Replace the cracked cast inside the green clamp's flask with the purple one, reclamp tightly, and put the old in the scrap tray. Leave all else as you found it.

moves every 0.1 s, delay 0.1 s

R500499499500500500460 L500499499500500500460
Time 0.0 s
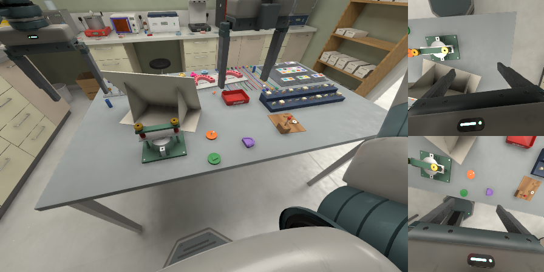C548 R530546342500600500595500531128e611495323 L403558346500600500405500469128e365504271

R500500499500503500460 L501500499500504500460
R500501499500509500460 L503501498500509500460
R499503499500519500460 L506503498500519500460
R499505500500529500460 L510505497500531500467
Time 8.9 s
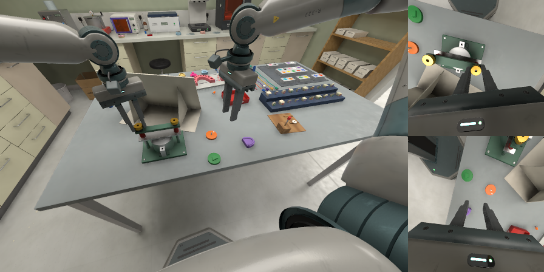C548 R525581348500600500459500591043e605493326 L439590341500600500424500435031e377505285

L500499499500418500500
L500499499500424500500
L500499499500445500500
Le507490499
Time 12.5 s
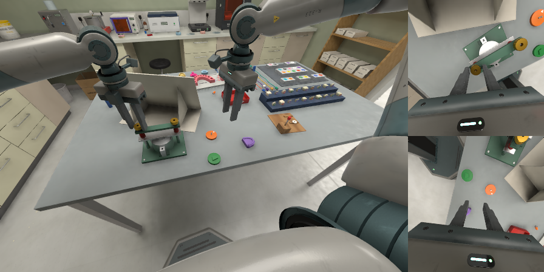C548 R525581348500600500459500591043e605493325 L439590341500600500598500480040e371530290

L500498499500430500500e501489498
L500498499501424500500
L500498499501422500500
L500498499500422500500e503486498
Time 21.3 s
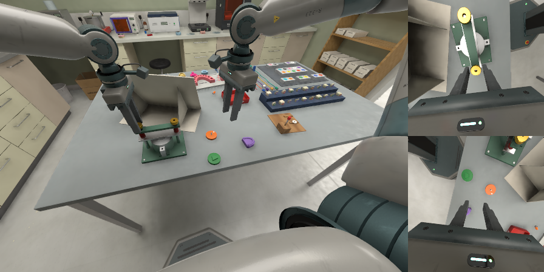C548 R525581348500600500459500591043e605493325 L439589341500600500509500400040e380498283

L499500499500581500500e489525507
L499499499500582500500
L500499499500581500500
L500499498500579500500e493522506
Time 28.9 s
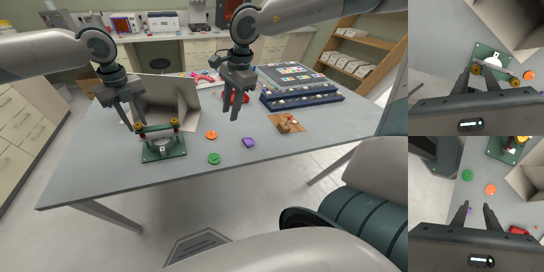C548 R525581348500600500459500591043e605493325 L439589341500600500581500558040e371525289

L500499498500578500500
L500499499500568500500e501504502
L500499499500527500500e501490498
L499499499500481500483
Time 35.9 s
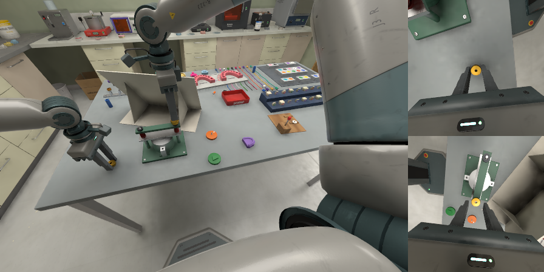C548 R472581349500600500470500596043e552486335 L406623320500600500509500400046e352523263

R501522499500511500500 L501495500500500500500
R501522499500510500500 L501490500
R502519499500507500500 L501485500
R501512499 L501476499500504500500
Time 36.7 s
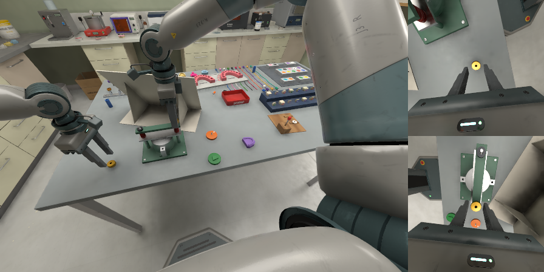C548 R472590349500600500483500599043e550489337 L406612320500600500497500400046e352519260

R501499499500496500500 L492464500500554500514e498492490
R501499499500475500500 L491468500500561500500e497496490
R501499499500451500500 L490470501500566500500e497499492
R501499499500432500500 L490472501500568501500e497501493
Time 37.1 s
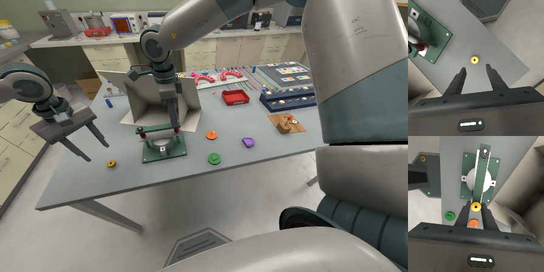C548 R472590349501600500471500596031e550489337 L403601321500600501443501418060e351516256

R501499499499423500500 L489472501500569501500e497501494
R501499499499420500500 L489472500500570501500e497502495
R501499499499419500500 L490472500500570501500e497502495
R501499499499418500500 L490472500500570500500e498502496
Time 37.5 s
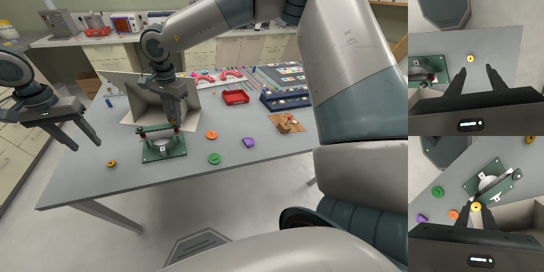C548 R472590348500600501410500544031e553497342 L399592321500600500402500479060e349516253

R501499499499418500500 L489472500500569500500e498503497
R501499499499418500500 L489472500500569501500e499501498
R501499499499418500500 L489473500500568501500e499502499
R501499499499419500500 L491478500500564501500e499503500
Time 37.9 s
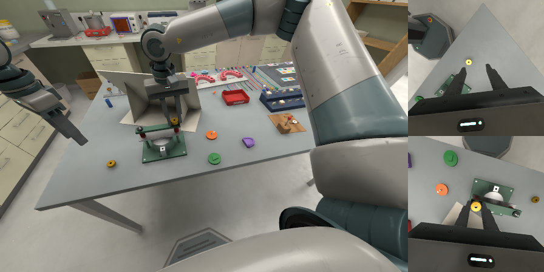C548 R472590348500600500409501458031e556505346 L395583321500600500415500552060e348516250

R501499499500421500500 L492484500500558501500e499505502
R501499499500422500500 L493493500500548500500e499505502
R501499499499422500500 L495500500500538500500e498507502
R501499499499422500500 L497505500500525500500
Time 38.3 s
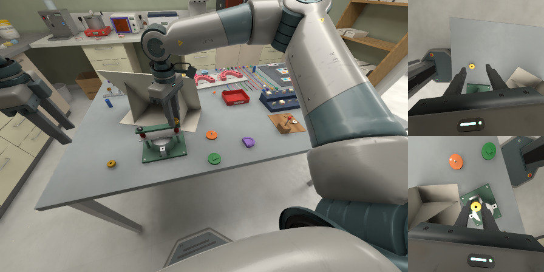C548 R472590348500600500474501403031e557512349 L392579322500600500460500592060e347518250

R501499499499422500500 L499509499500515501500
R501499499499422500500e501519506 L500508499
R501499499499422500500 L501505499
R501499499499422500500 L501502499500501500500
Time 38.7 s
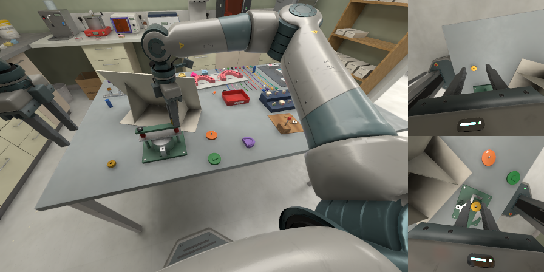C548 R472590349500600501555500417031e557518352 L392582322500600500477500597060e347520250

R501499499499422500500e499518505 L501500499
R501499499499422500500
R501499499500422500500
R501499499500422500500e498514503
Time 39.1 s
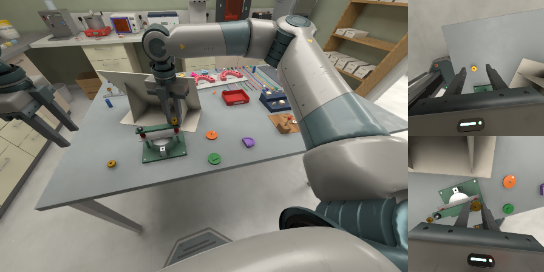C548 R472590349500600500599500487031e557524353 L392582322500600500477500597060e347520250

R501499499500422500500
R501499499500422500500
R501499499500421500500
R501499499500429500500e496510502
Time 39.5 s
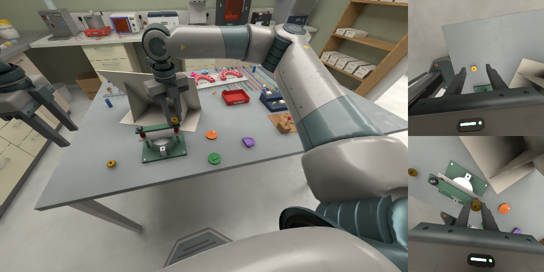C548 R472590348500600500575500566031e557528354 L392582322500600500477500597060e347520250

R501499499500450500500
hold
hold
R501499499500496500500
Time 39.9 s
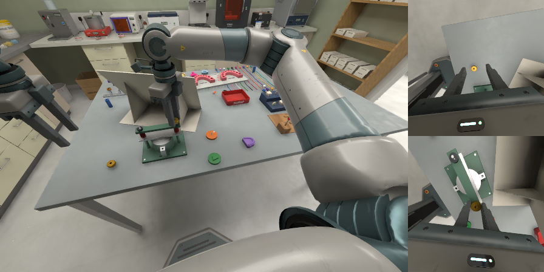C548 R472590348500600500532500595031e557530354 L392582322500600500477500597060e347520250

hold
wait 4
L502499500
R501499498
hold
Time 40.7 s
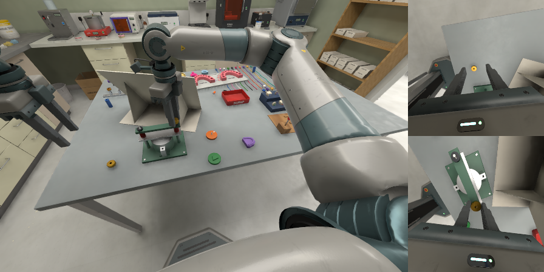C548 R472590348500600500530500595031e557530354 L392582322500600500477500597060e347520250

hold
hold
R501499498500524500510
R501499498500547500509
R501499499500567500500
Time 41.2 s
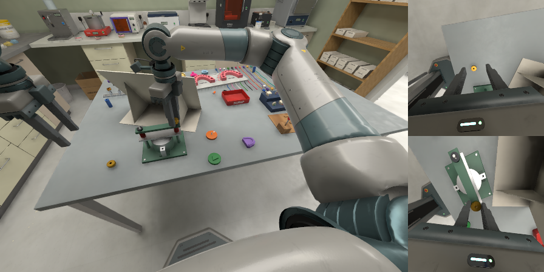C548 R472590348500600500534500594035e557530354 L392582322500600500477500597060e347520250

R501499499500574500500e500489498
R501499500500577500500
R502499500500578500500
R501499499500578500500e500487497
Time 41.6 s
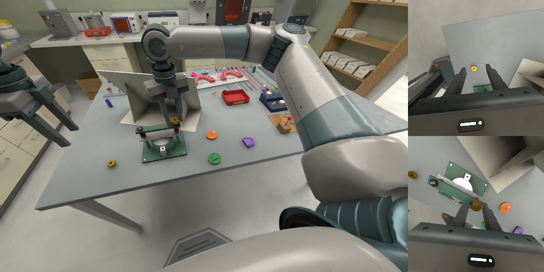C548 R472590348500600500589500545040e557527354 L392582322500600500477500597060e347520250

R502499499500578500500
R501499499500578500500
R502499499500578500500e500486496
R501498499500578500500
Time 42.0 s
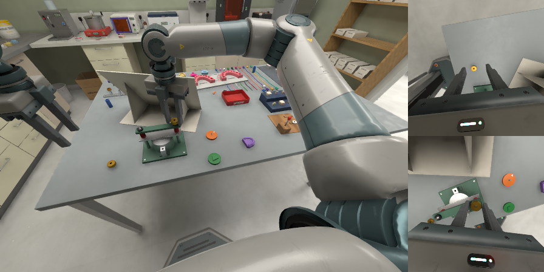C548 R472590348501600500593500463040e557523353 L392582322500600500477500597060e347520250

R501499500500578500500
R501499499500578500500e499482494 L502498499
R501499499501578500500
R501499499501578500500
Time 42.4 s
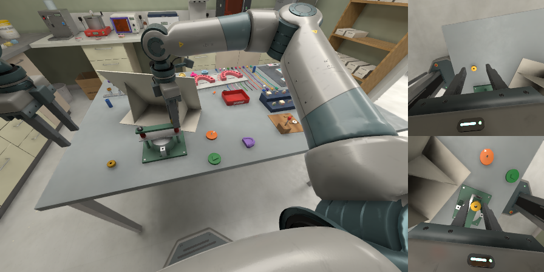C548 R472590348501600499533499406040e557517351 L392582322500600500477500597060e347520250

R502499499501579500500
R501499500501579501500e498482493
R502499500500580501500
R502499500500581500500
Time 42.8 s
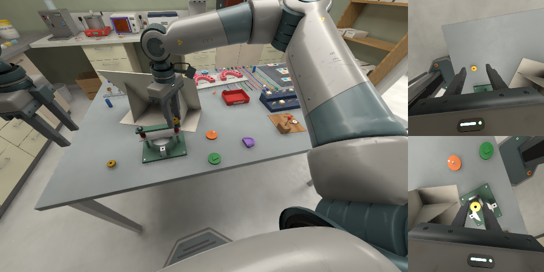C548 R472590348500600500450500413040e557511349 L392582322500600500477500597060e347520250

R501499499500581500500e495478490
R501499499500582500500
R501498499501582500500
R501499499500582500500
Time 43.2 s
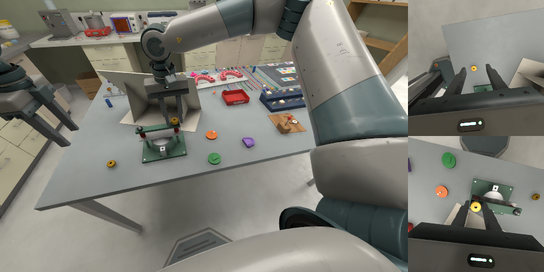C548 R472590348500600500401500484040e555504346 L392582322500600500477500597060e347520250

R501499499500582500500e490475486
R501499500500567500500
R501498500500523500500
R502499499500476500482
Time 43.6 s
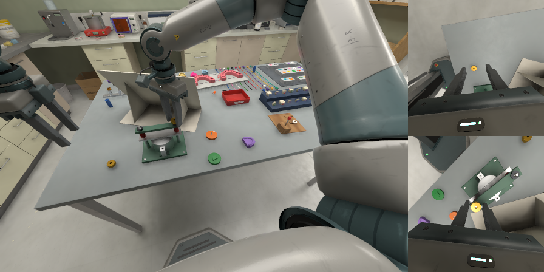C548 R472590348500600500424500565040e553496342 L392582322500600500477500597060e347520250

R502499500500441500500
R502500500500426500500
R502500500500420500500e506526514
R501500500500418500500
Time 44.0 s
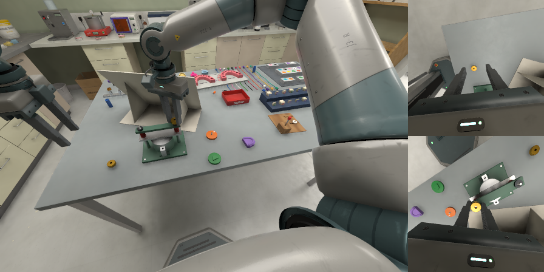C548 R472590348500600500405500530031e554500344 L392582322500600500477500597060e347520250

R501500500500417500500
R501500500500418500500
R500500500500419500500e503524510
R500500500499420500500
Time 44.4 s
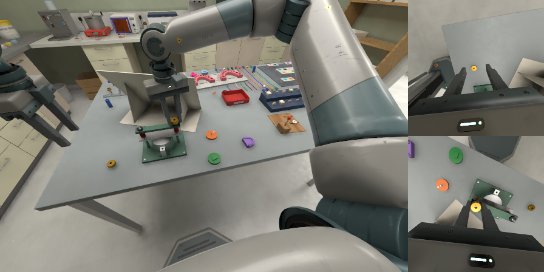C548 R472590348501600500416501445031e556508348 L392582322500600500477500597060e347520250

R500500500499421500500
R499500499499421500500e501521508
R499500499499421501500
R499500498499421501500
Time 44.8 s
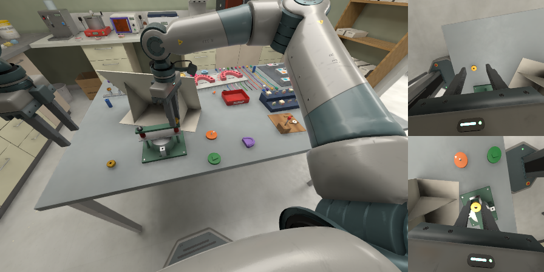C548 R473590348501600500487500401031e557514350 L392582322500600500477500597060e347520250

R499500498499421501500
R499500498499421501500e500519506
R499500497499421500500
R499500497499421500500
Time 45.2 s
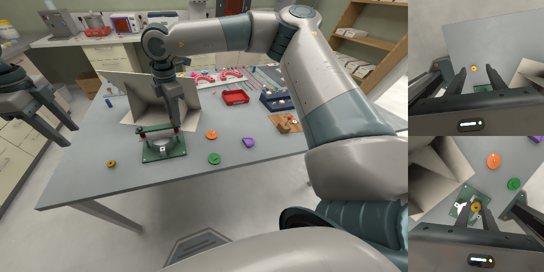C548 R473590349501600501567500425031e557520352 L392582322500600500477500597060e347520250

R500500497499421500500
R500500496499421500500e498517504
R501500496499421500500
R501500496499421499500
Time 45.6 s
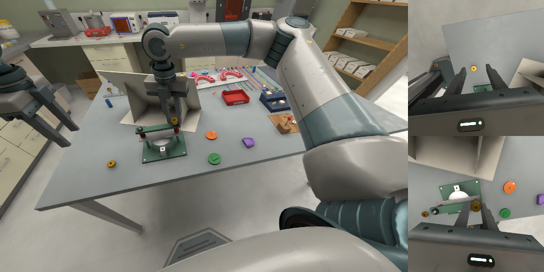C548 R472590349500600501600500501031e557525353 L392582322500600500477500597060e347520250

R501500496499421499500
R502500496499421499500e496515503
R502499497499432499500e496511502
R502500497499455499500
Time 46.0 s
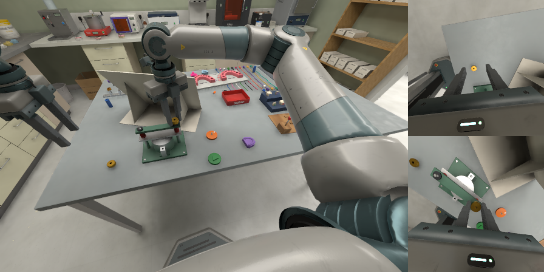C548 R472589349500600501565500576031e557529354 L392582322500600500477500597060e347520250

R502500497500476499500
hold
hold
R503500498500499500500
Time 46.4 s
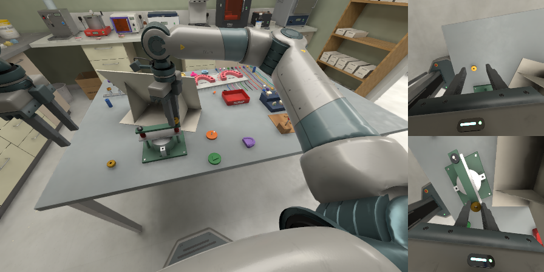C548 R472589348500600500531500595031e557530354 L392582322500600500477500597060e347520250

hold
hold
R502499499
hold
hold
hold
R501499499500500500500
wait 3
R502499498500524500510e500490498
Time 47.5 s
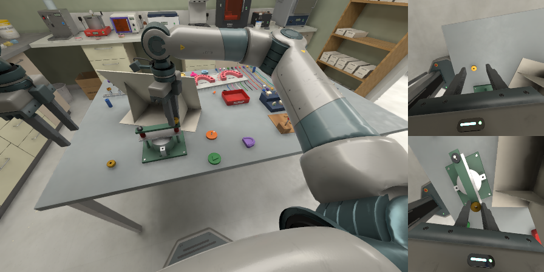C548 R472589349500600500530500596031e557530355 L392582322500600500477500597060e347520250

R503500498500548500509
R503499498500567500500e501482496
R502499499500574500500
R502499499499577500500
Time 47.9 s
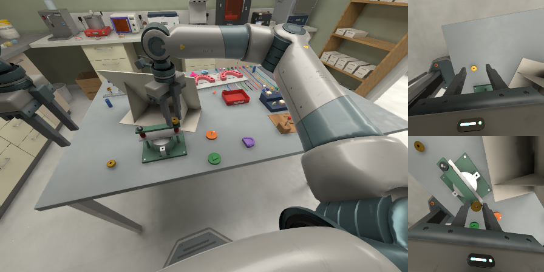C548 R472589348500600501563499577040e557527354 L392582322500600500477500597060e347520250

R501499500500578500500e500487497
R501499499500578500500
R501499499500578500500e499485496
R501499499500578501500
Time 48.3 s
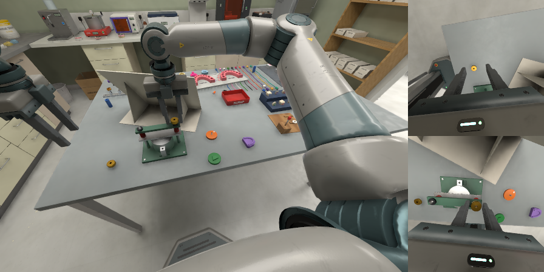C548 R472590348501600500600499504040e557522353 L392582322500600500477500597060e347520250

R501499499500578501500e500484495
R501499499500578500500
R501499499500578500500
R501499500500578500500e498481493
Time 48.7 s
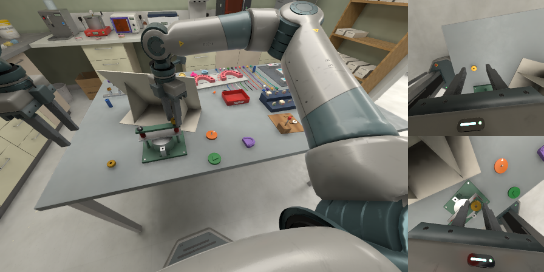C548 R472590348500600500569500428040e557517351 L392582322500600500477500597060e347520250

R502499500500578500500
R501499500501579500500
R501499499501580500500
R501499499501581500500e496479491
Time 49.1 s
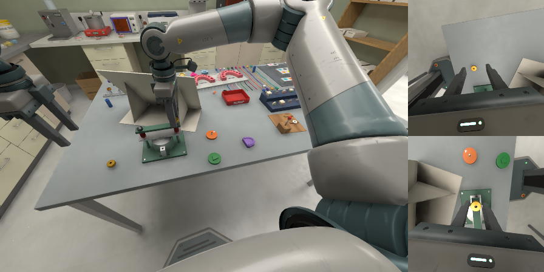C548 R472589348500600500491500400040e556510349 L392582322500600500477500597060e347520250

R501499499500582500500
R502499499500582500500
R502499500500582500500e494477488
R501499500501582500500
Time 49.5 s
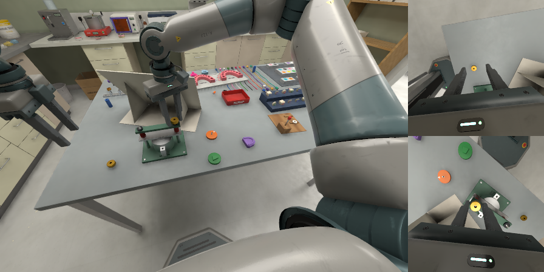C548 R472589348501600500417500445040e555504346 L392582322500600500477500597060e347520250

R501499500501582500500
R501498499501582500500
R501498499501582500500
R501499499500564500500e490479486
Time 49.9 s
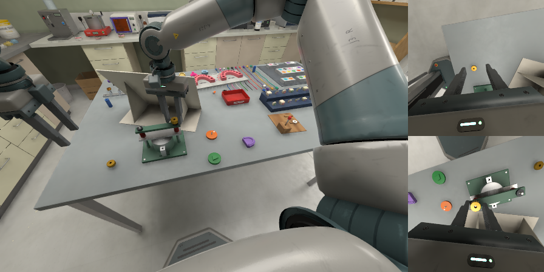C548 R472589348500600500405500530040e553495341 L392582322500600500477500597060e347520250

R502499499500518500500
R502499500500471500483
R501499500500439501500
R501499501500425501500
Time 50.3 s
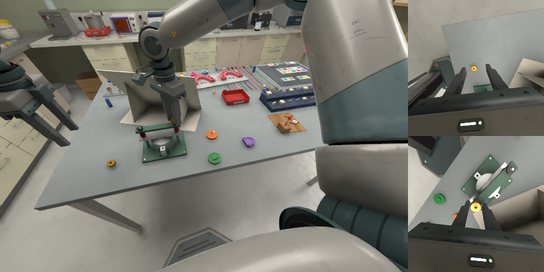C548 R472589348501600500422500563030e551491339 L392582322500600500477500597060e347520250

R501499501500420501500e508528517
R501499501500418500500
R500499501500417500490
R500499501500417500500
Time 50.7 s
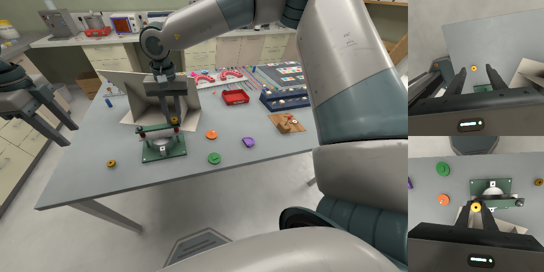C548 R472589348500600500401500485030e554499344 L392582322500600500477500597060e347520250

R500499501500417501500e504527513
R499499501500418501500
R499499500500419501500
R499499500499420501500
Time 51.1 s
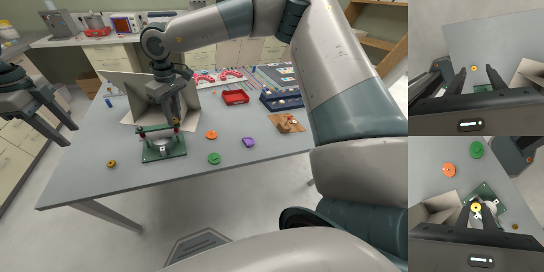C548 R473589348501600500450501413030e556507348 L392582322500600500477500597060e347520250

R498499500499420501500e500522508
R498499499499421500500
R498499499499421501500
R498499498499421501500
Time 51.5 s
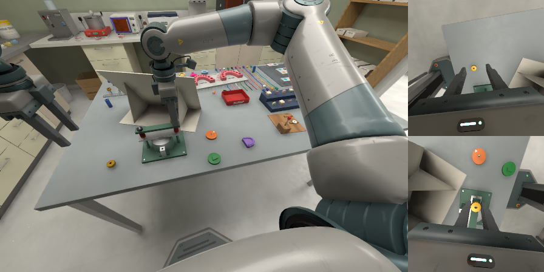C548 R473589349501600500533500406030e557514350 L392582322500600500477500597060e347520250

R499499498499421500500e499519506
R499499498499421500500
R499499497499421500500
R499499497499421500500
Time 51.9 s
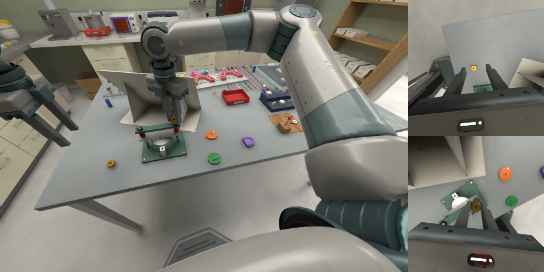C548 R472589349500600501593500463030e557519352 L392582322500600500477500597060e347520250

R500499497499421500500e497518505
R500499497499421500500
R501499497499421499500
R501499497499421499500e496514503 L501499499
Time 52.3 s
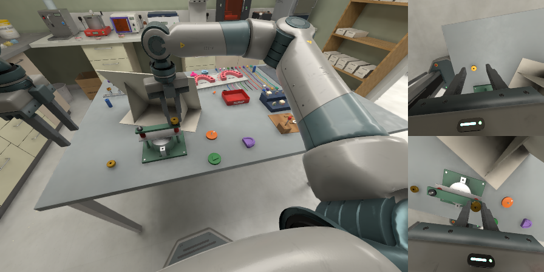C548 R472589349500600501589500546030e557525353 L392582322500600500477500597060e347520250

R501499497500435499500
R501499498500458500500
R502499498
hold
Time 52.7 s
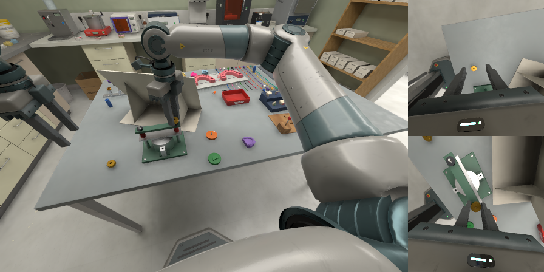C548 R472589349500600500536500593030e557528354 L392582322500600500477500597060e347520250

hold
hold
R502499498500504499510
R502499498500524499500
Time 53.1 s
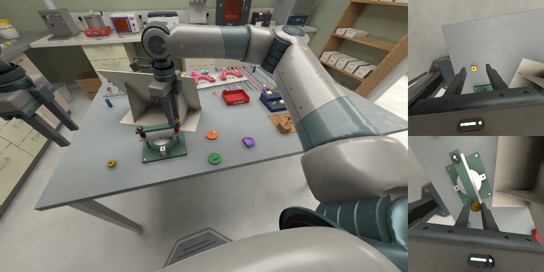C548 R472589349500600500530500595030e557528354 L392582322500600500477500597060e347520250

R501499499500547500500
R501499500500564500500e500490498
R501500500500573500500
R502499499500576500500
